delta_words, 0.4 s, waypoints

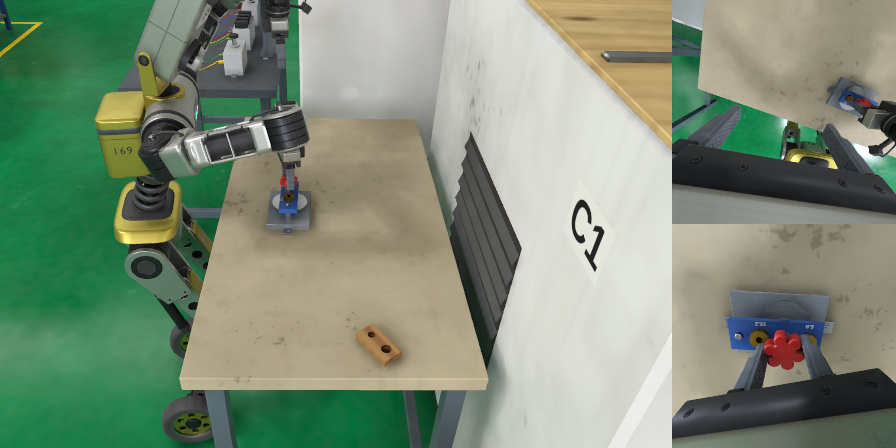R -116 866 1339, -1 100 0, -29 0 96, 45. L -152 613 1618, 0 100 0, 16 0 -99, 110. Base. Camera 1820, 1 60 80, 100 -2 0

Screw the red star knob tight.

R right 3 away 1 cw 51 close 10 L right 1 B500500500
